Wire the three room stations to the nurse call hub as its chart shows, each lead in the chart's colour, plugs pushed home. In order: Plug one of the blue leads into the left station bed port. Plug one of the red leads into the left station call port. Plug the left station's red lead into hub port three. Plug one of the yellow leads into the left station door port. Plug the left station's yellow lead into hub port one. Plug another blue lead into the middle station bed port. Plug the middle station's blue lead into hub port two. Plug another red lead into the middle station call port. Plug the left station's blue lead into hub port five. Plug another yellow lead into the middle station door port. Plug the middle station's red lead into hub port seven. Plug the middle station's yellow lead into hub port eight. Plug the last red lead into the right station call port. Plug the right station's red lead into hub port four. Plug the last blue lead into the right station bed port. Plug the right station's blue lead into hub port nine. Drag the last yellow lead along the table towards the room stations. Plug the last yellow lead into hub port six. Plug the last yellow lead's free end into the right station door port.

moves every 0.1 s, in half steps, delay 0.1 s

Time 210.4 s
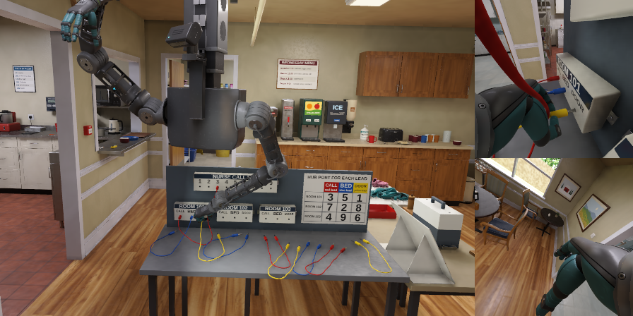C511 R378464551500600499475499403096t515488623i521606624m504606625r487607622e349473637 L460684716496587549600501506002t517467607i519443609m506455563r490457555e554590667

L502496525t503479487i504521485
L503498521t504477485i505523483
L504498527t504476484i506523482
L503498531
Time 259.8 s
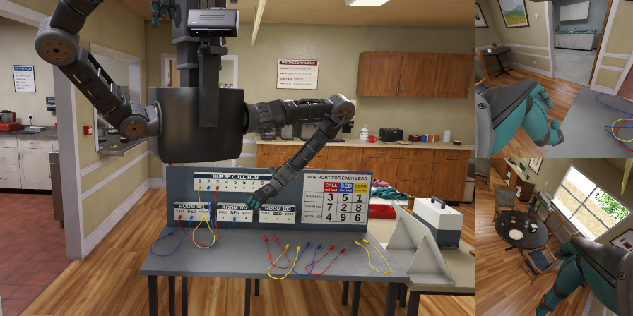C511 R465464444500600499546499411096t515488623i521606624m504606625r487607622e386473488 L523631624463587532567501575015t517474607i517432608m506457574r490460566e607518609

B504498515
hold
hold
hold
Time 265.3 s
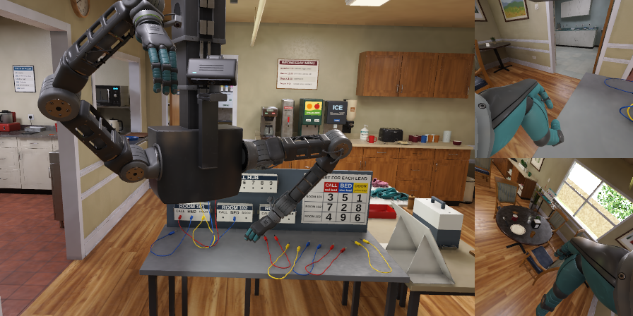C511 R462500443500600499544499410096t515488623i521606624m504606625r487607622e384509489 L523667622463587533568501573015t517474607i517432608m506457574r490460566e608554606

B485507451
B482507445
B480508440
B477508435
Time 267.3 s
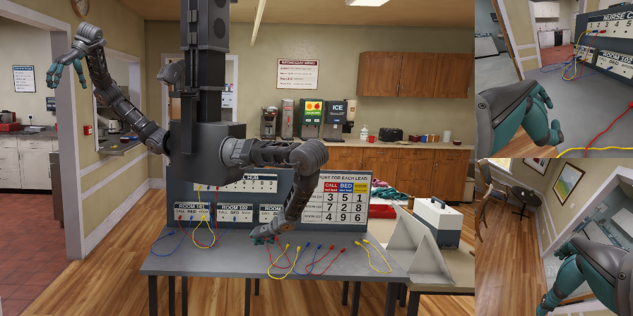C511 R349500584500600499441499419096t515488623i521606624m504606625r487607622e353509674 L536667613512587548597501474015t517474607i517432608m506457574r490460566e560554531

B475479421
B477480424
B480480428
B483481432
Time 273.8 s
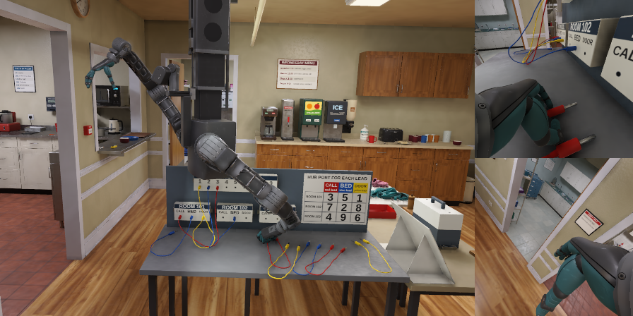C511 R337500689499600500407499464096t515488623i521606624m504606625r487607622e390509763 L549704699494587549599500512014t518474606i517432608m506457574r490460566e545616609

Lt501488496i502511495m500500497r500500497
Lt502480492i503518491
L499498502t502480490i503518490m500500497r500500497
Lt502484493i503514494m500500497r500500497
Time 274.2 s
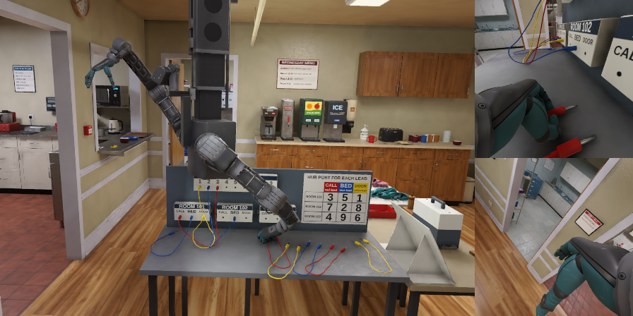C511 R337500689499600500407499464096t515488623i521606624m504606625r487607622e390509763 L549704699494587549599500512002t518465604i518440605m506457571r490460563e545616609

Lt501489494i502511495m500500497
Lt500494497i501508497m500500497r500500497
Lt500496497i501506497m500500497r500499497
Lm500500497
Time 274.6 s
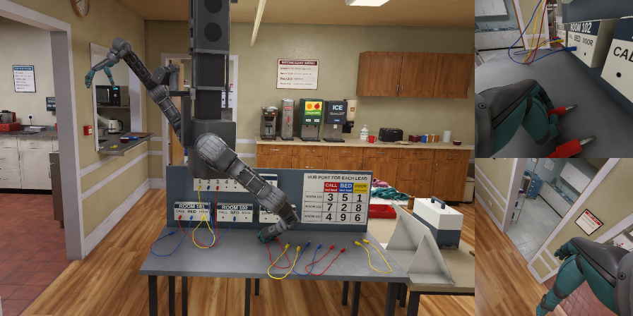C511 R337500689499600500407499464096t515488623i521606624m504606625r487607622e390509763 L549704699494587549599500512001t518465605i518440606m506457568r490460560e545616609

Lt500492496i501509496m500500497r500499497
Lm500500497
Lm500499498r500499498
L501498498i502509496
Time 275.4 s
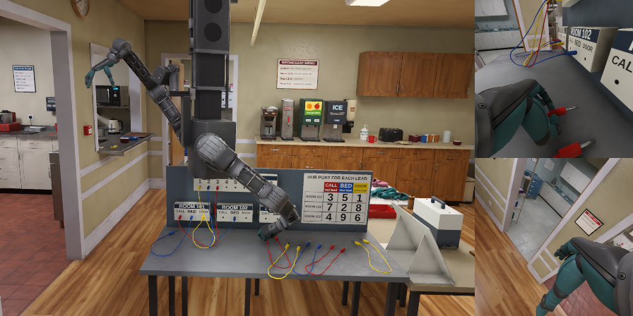C511 R337500689499600500407499464096t515488623i521606624m504606625r487607622e390509763 L549699698494587549599500512002t518465605i519440607m506455563r490457555e546614607

L440428492e501486439
L412436500500502500500i501509495e496492448
L396444510
L390452511502504501500
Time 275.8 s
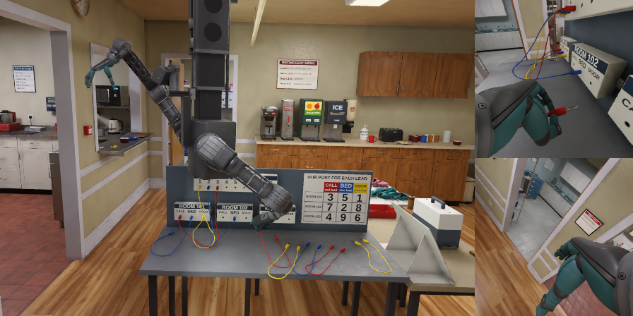C511 R337500689499600500407499464096t515488623i521606624m504606625r487607622e390509762 L535685697495587548599500511002t518465605i518440607m506455562r490457555e547610595

L388462514502506501500
L384474516500508503500t501491497
L384486521499512502500
L384496524500512500500
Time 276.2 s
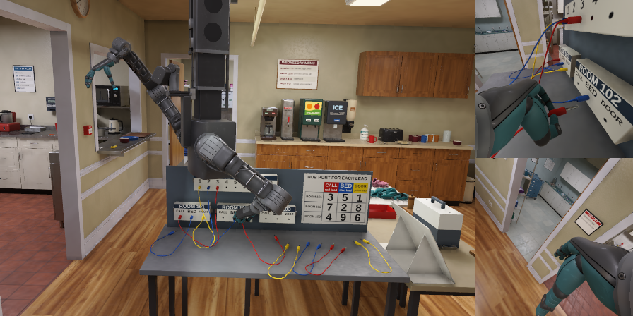C511 R337500689499600500407499464096t515488623i521606624m504606625r487607622e390509762 L512678700497587549600500506002t518465605i518440607m506455562r490457555e546610591

L385504527500510500500
L393512529502508501500
L431518537
L470522540t500489494i502512493
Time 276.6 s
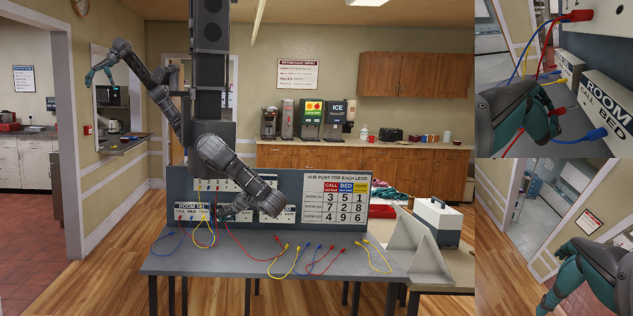C511 R337500689499600500407499464096t515488623i521606624m504606625r487607622e390509763 L489680707500587549600500499002t518465606i518440607m506455562r490457555e542617599

L496516530t502486492i503513493
L500508516t501490495i502510496r500499500
hold
Li499510495
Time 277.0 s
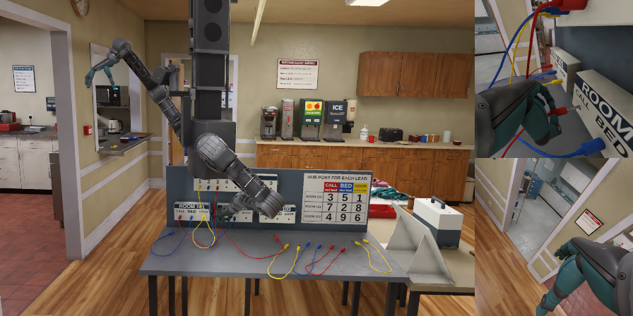C511 R337500689499600500407499464096t515488623i521606624m504606625r487607622e390509763 L488682711500587549600500499002t518465606i520440608m506455562r490457555e542619603

hold
hold
hold
L500504500
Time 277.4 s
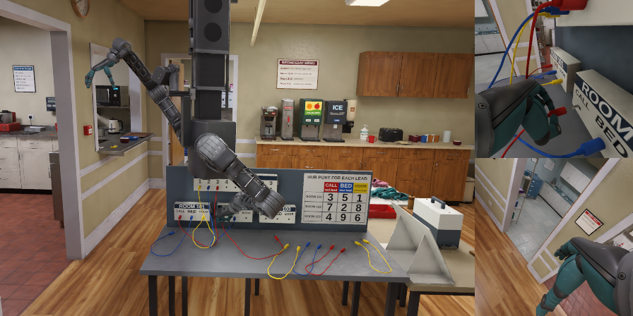C511 R337500689499600500407499464096t515488623i521606624m504606625r487607622e390509762 L488682711500587549600500499002t518465606i519441608m506455562r490456555e541619604

L500510500
L500512500
L502512501
L501508506
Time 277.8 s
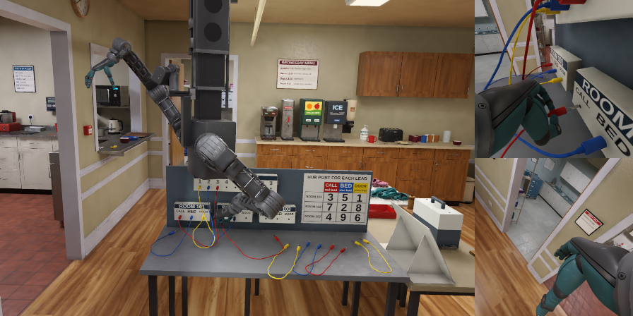C511 R337500689499600500407499464096t515488623i521606624m504606625r487607622e390509762 L489684712500587549600500499002t518465606i519441608m506455562r490456555e541619604

L500504510
L500500510
L501498508
L502496507
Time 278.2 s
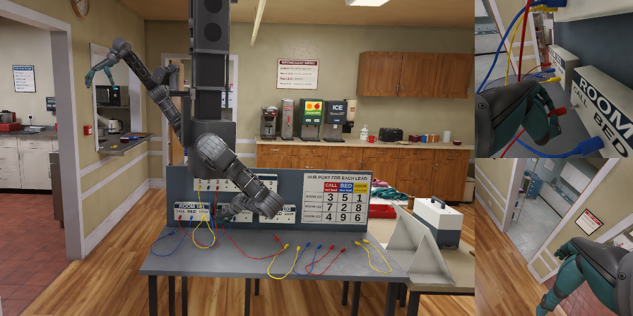C511 R337500689499600500407499464096t515488623i521606624m504606625r487607622e390509762 L488685713500587549600500499002t518465606i519440608m506455562r490456555e541620605

L502494507
Lt501488494i501511494
Lt501486492i502513492
L500498500t502484491i503515491
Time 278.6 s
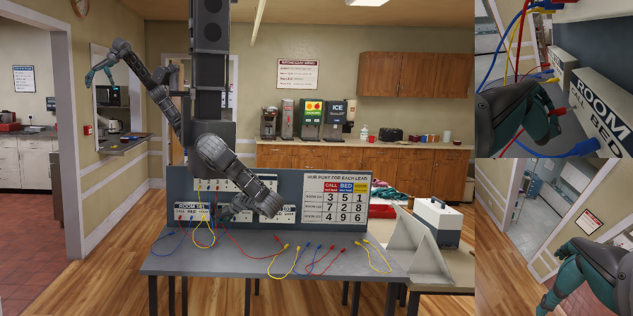C511 R337500689499600500407499464096t515488623i521606624m504606625r487607622e390509762 L489684714500587549600500499002t518464606i518440608m506455562r490456555e541620606

Lt501488494i502512494
Lt501487493i502513493
Lt501490494i502510494
hold
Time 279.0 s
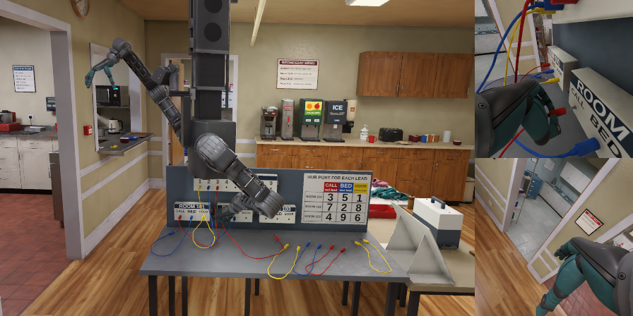C511 R337500689499600500407499464096t515488623i521606624m504606625r487607622e390509762 L489684714500587549600500499001t518464606i519440608m506455562r490456555e541620606

Lt501487493i502513493
Lt501489494i502511494
L500502503
L501502506
L501500511
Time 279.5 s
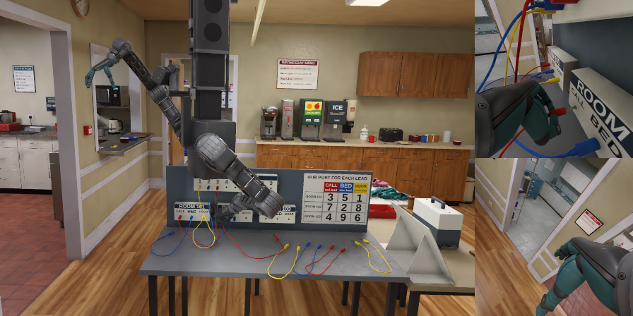C511 R337500689499600500407499464096t515488623i521606624m504606625r487607622e390509762 L489684714500587549600500499002t517464606i518440608m506455562r490456555e541620606

L500500516
L502500517
L502498520t502487493i503513493
L502496523t503485492i503515491
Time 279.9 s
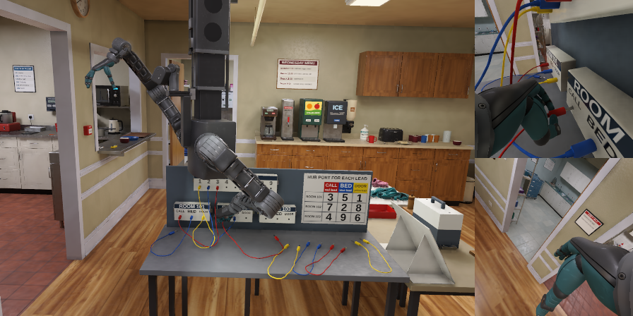C511 R337500689499600500407499464096t515488623i521606624m504606625r487607622e390509762 L489685716500587549600500499002t517464606i518440608m506455562r490456555e541620608

L504496524t503483490i503517489
L505496522t503481488i502519487
L505496525t504479487i503521486
L506496528t505478486i504521485
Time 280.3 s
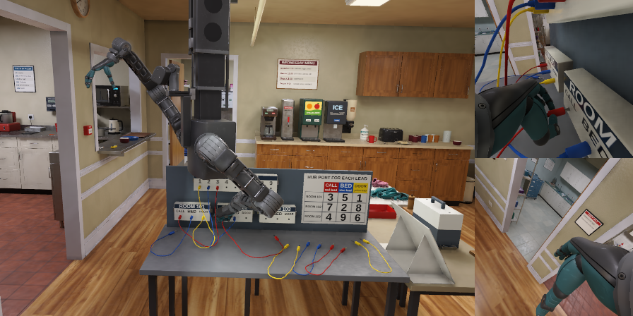C511 R337500689499600500407499464096t515488623i521606624m504606625r487607622e390509762 L489684718500587549600500499001t516464606i519440608m506455562r490456555e541620611

L506496531
L505496535
L505498532
L504498524
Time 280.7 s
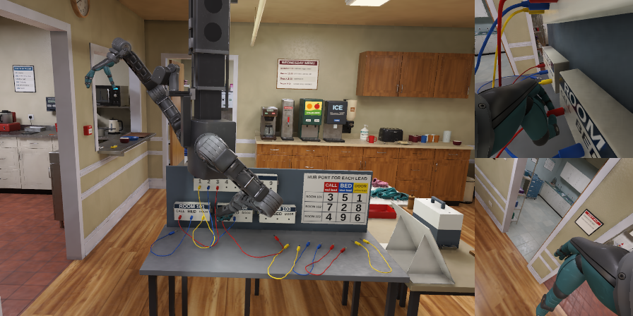C511 R337500689499600500407499464096t515488623i521606624m504606625r487607622e390509762 L489684721500587549600500500001t515464605i518440608m506455562r490456555e540621613

hold
hold
hold
hold
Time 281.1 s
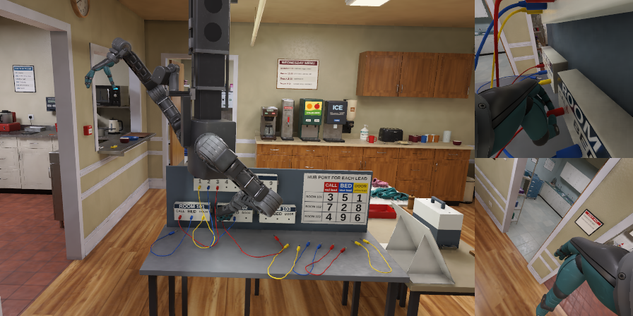C511 R337500689499600500407499464096t515488623i521606624m504606625r487607622e390509762 L489684721500588548600501500001t515464605i518440608m506455562r490456555e540621614

L502498510t503489494i502512494
L501500498t501500500i500501500
L501500496t500502500i500498500
Lt500504500i500496500
L500502497t500506502i500495500m500501503r500501502
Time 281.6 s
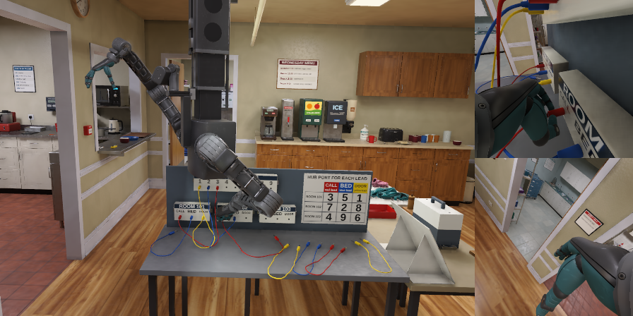C511 R337500689499600500407499464096t515488623i521606624m504606625r487607622e390509763 L489684721500587549600500499003t515465606i518439609m506455562r490456555e540621613

Lt501507502i499495499m500501506r500503506
Lt502504500i500498499r500503506
Lm500500506r500502507
Li500501500m500500506r500501505
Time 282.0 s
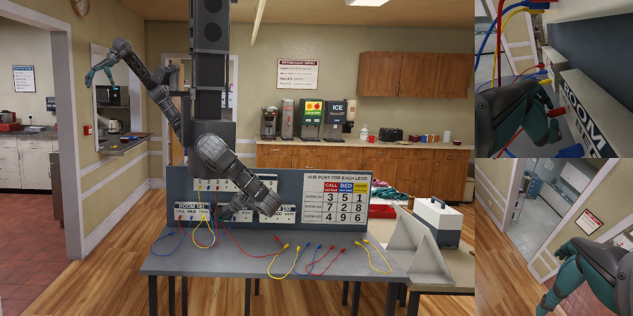C511 R337500689499600500407499464096t515488623i521606624m504606625r487607622e390509763 L489684721500587549600500499012t516472607i517434608m506456568r490459560e540621612

L500498500t501500500
L500494497r500500502
L501486493m500500501
L501476486t500503500i500498500
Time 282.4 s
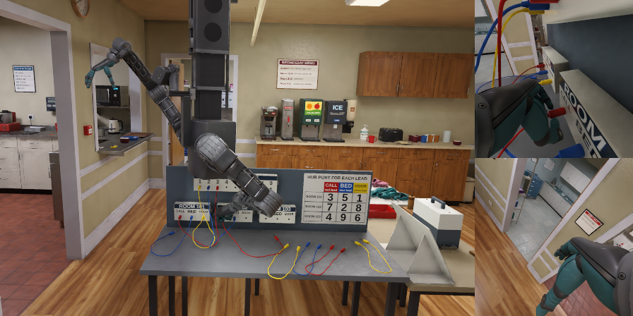C511 R337500689499600500407499464096t515488623i521606624m504606625r487607622e390509762 L489684720500587549600500499011t517472606i517434608m506456573r490460565e540621612

L504466470
L508458452i500498500m500500501
L522468430e513476425
L533480413
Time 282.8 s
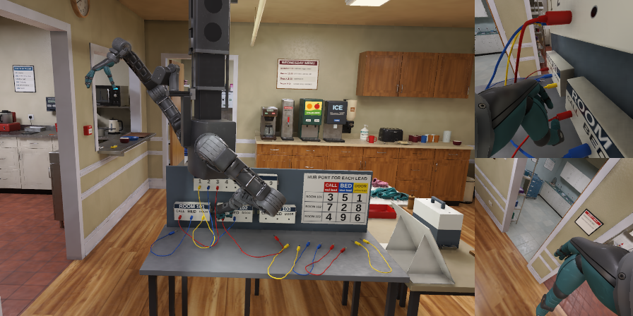C511 R337500689499600500407499464096t515488623i521606624m504606625r487607622e390509762 L489677715500587549600500499015t517474606i517433608m506456574r490460566e543617606

L533488400
L525488397500502500500
L510486394
L494484391500504500500
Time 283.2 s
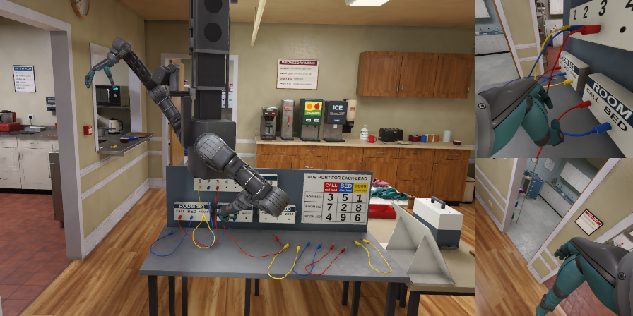C511 R337500689499600500407499464096t515488623i521606624m504606625r487607622e390509763 L496673693501587549600500498015t517474606i517432608m506456574r490460566e543608580

L476482390500506500500
L460484395499508502500
L435488415499512502500
L410492439500516500500
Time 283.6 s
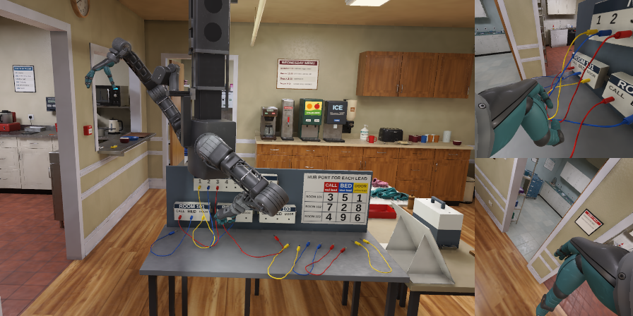C511 R337500689499600500407499464096t515488623i521606624m504606625r487607622e390509763 L491670673503587549600500494015t517474606i517432608m506456574r490460566e537601564

L392494471500518500500e443530466
L385496491500520500500
L383498507500520500500
L383500510500520500500
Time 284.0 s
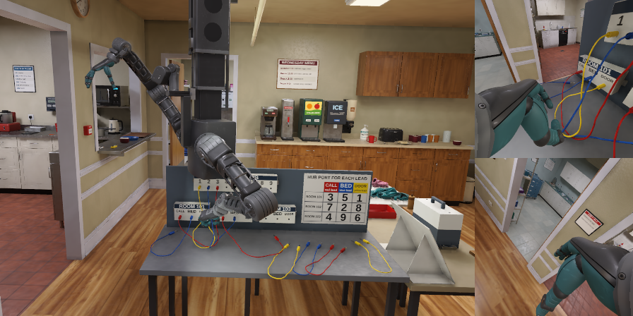C511 R337500689499600500407499464096t515488623i521606624m504606625r487607622e390509763 L468669665510587548598500480015t517474606i517432608m506456574r490460566e522609556

L385500511500520500500
L385500511501520498500
L386500513501520498500e380558505
L386500515500520500500e373546507
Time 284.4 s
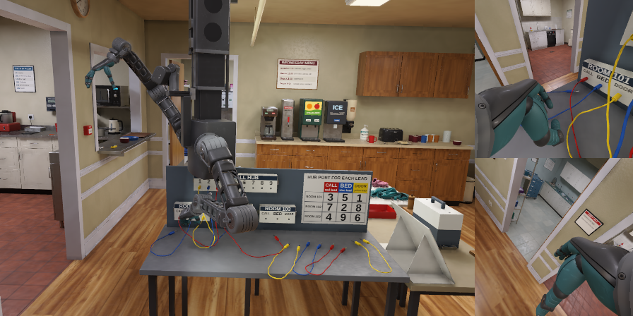C511 R337500689499600500407499464096t515488623i521606624m504606625r487607622e390509763 L448669667515587546595500468015t517474606i517432608m506456574r490460566e508620557

L390504526500522500500
L395508543501522498500
L414514564501518498500
L436516582500514500500
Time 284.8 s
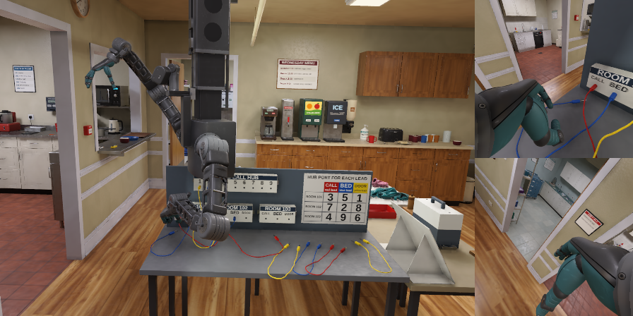C511 R337500689499600500407499464096t515488623i521606624m504606625r487607622e390509763 L425670672523587544589500454015t517474606i517432608m506456574r490460566e481629561

L459522593500510500500
L471524598500510500500
L477524600500510500500
L479522594499508502500
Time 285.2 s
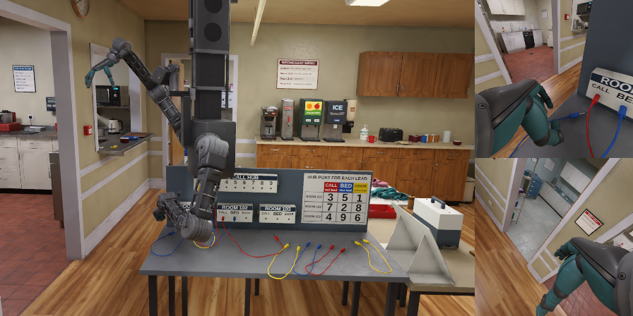C511 R337500689499600500407499464096t515488623i521606624m504606625r487607622e390509763 L414675693528587541584499446015t517474606i517432608m506456574r490460566e463639582

L486514564
L496506527500502500500
L500502503
hold
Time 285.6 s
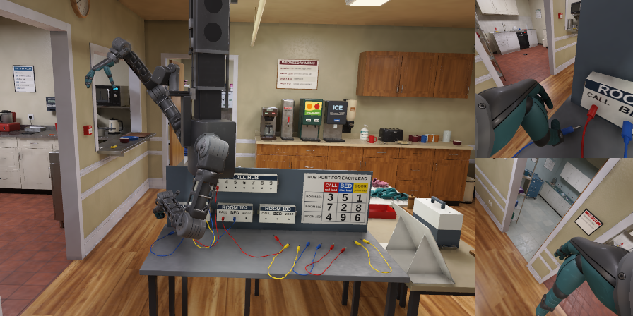C511 R337500690499600500407499464096t515488623i521606624m504606625r487607622e390509763 L412678704529587540582499443015t517474606i517432608m506456574r490460566e460640590

hold
hold
hold
L525518498502502501500
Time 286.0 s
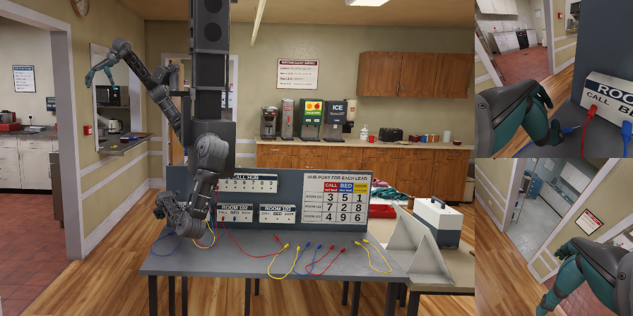C511 R337500689499600500407499464096t515488623i521606624m504606625r487607622e390509763 L412678704529587540582499443015t517474606i517432608m506456574r490460566e459640589

L548536498e529504487
L546552504500502500500e525506498
L520556514
L498558522
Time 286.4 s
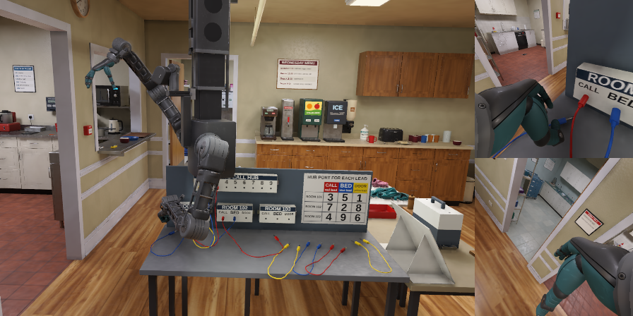C511 R337500689499600500407499464096t515488623i521606624m504606625r487607622e390509763 L419684704529587540581500442015t517474606i517432608m506456574r490460566e464641588

L492558522
L487556523
L484552523
L486542517
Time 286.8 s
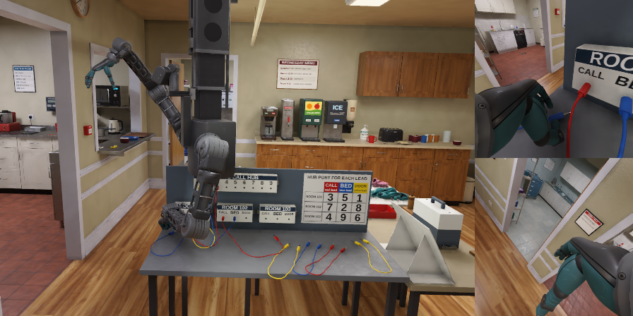C511 R337500689499600500407499464096t515488623i521606624m504606625r487607622e390509763 L418696708529587540581500442015t517474606i517432608m506456574r490460566e463642594

L492532509
L497526500
L500522500
L500514500
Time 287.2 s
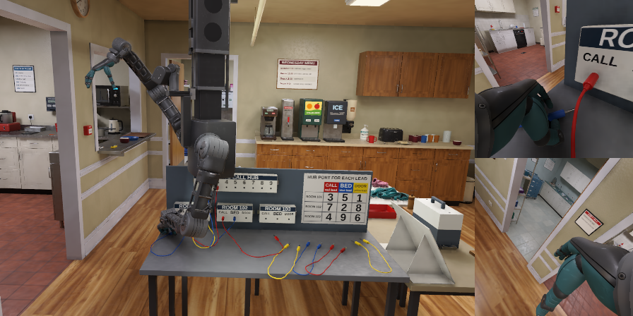C511 R337500689499600500407499464096t515488623i521606624m504606625r487607622e390509763 L416703710529587540581500442015t517474606i517432608m506456574r490460566e462643598

hold
L500502500
hold
hold
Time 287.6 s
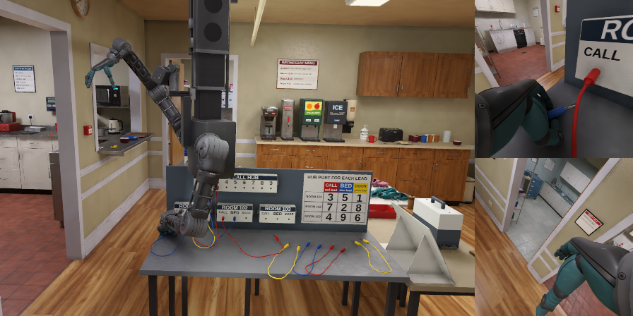C511 R337500689499600500407499464096t515488623i521606624m504606625r487607622e390509763 L416705711529587540581500442015t517474606i517432608m506456574r490460566e462643598

L500500500
Lt500495499i501505498m500500499r500500499
L500498500t501487496i502512495m500500497r500500497
Lt502479491i503519490
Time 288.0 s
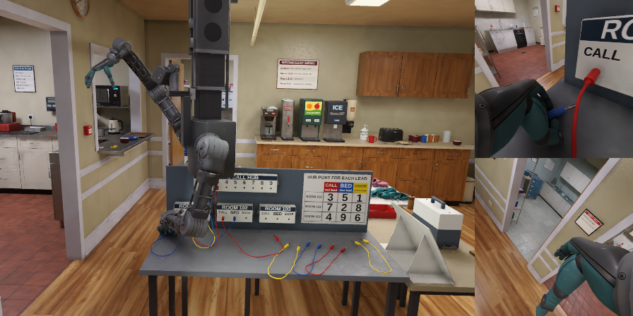C511 R337500689499600500407499464096t515488623i521606624m504606625r487607622e390509763 L416705711529587540581500442011t517472606i518435606m506456574r490460565e462643598

Lt502480491i503517491m500500497r500500497
L500500500t502484493i503514494m500500497r500500497
Lt501489495i502511496m500500497
Lt500494496i501507497m500500497r500500497
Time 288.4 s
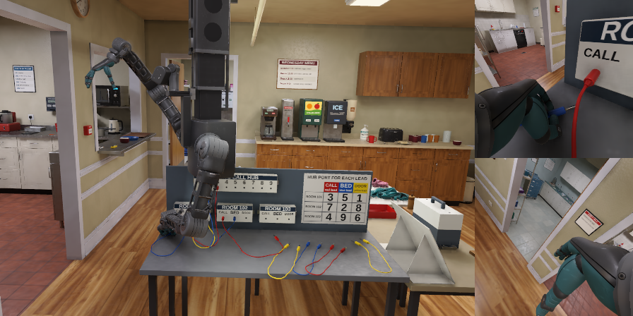C511 R337500689499600500407499464096t515488623i521606624m504606625r487607622e390509763 L416704711529587540581500442002t518465605i518440606m507456570r490460561e462643598

Lt500492495i502509495m500500497r500499497
Lt500496497i501506497m500500497
Lt500492497i501509497m500500497r500499497
Lm500500497r500499498
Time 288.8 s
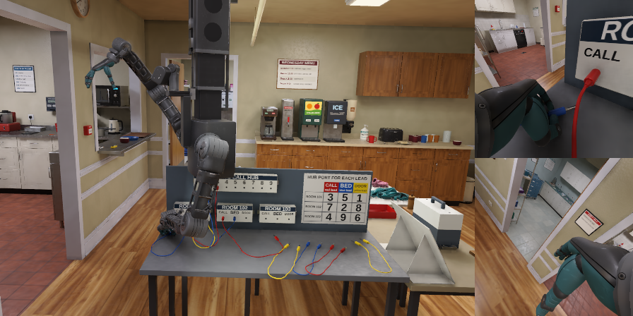C511 R337500689499600500407499464096t515488623i521606624m504606625r487607622e390509763 L416705711529587540581500442002t518465605i518440606m507456565r490459558e462643598

L500500497t500491497i502509496
L492490488t500489495i502511494m500499498r500499499
L482478478t501486493i503513492r500499499
L473460470t501487493i503513493r500499499
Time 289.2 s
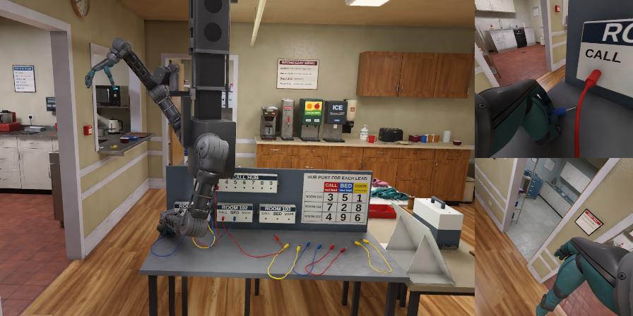C511 R337500689499600500407499464096t515488623i521606624m504606625r487607622e390509763 L415703709529587540581500442002t518465606i518441607m507455563r490458556e461643597

L472450464t500491496i502509495
L473444460
L477444455e481480451
L491444441500496500500t502491495
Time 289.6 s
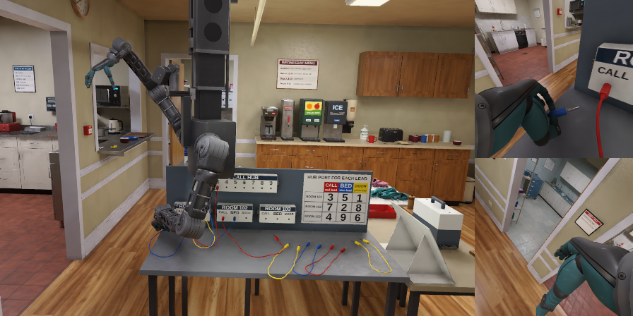C511 R337500689499600500407499464096t515488623i521606624m504606625r487607622e390509763 L409693702529587540581500442002t517465606i519441607m507455563r490457555e459640590

L509446422500490500500
L531452406500484500500t502490495i502511494
L540456401500482500500t502488494i502513493
L549460403500482500500t502486492i502515491
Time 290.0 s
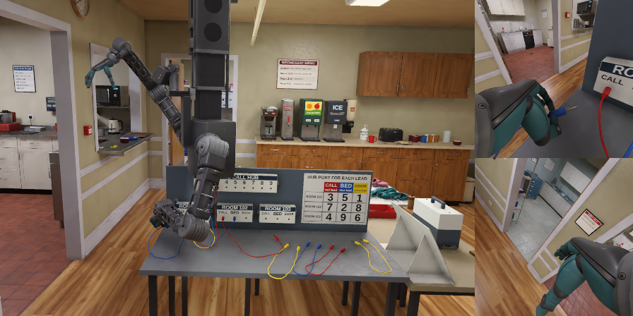C511 R337500689499600500407499464096t515488623i521606624m504606625r487607622e390509763 L412682685525587542586500449002t518465606i520441607m507455563r490457555e464636576

L559462409500482500500t502483490i502516489
L578468421500482500500t502481488i503518487
L590474434500482500500t503479487i503520486
L604482456501482498500e610448458
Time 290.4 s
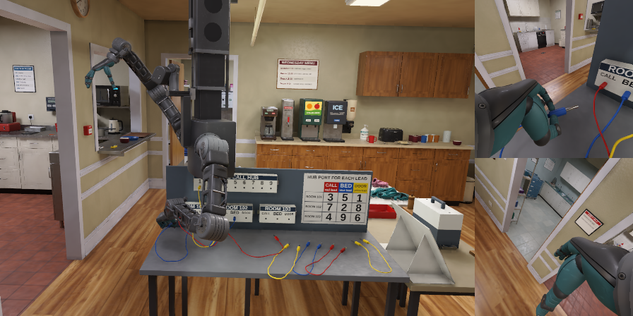C511 R337500689499600500407499464096t515488623i521606624m504606625r487607622e390509763 L425675668519587545592501460002t518465606i519441607m507455563r490457555e484629560

L611490472501484498500
L616496484500484500500
L617498490500484500500t503481488i504518487
L619498491500486500500t503483490i503516489
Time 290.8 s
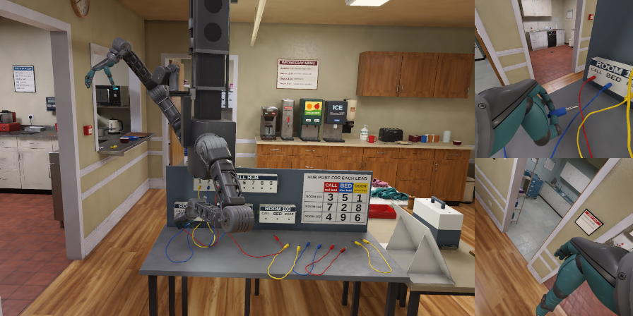C511 R337500689499600500407499464096t515488623i521606624m504606625r487607622e390509763 L448673662514587547596501471002t518465606i519441608m507455563r490457555e507618554

L616498492500486500500t502484490
L617500490498486499500t502488494i503512493m500499499r500499499e574426498
L619498494498484499500t501491495i502509494e561428498
L617492500499484502500
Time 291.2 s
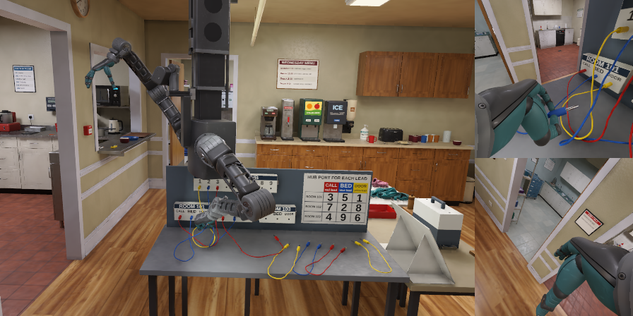C511 R337500689499600500407499464096t515488623i521606624m504606625r487607622e390509762 L472672660509587548598500481002t518465606i521441608m507454562r490456555e525603554

L615484512499484502500m500501500r500500501e539450506
L603468533500486500500e527478514
L583452553500488500500e524502525
L560440572500492500500e527522540
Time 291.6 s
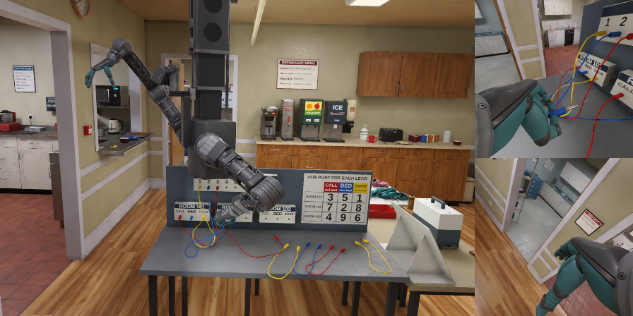C511 R337500689499600500407499464096t515488623i521606624m504606625r487607622e390509763 L494667664504587549600500492002t518466606i518441607m507455562r490456555e533593555

L541432583500494500500e531532554
L523430589e533538566
L513428591500498500500e536538576
L510428591500498500500e532540584
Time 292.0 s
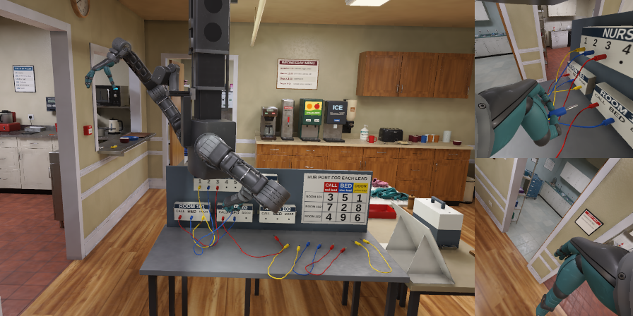C511 R337500689499600500407499464096t515488623i521606624m504606625r487607622e390509763 L501653681502587549600500496002t518466606i518441607m507455562r490456556e540599565

L510428591500496500500e530536592
L510434591e524536597
L510446589503498500500t502491496m500500501e515534595
L506476575t501490495i502511493e508528579
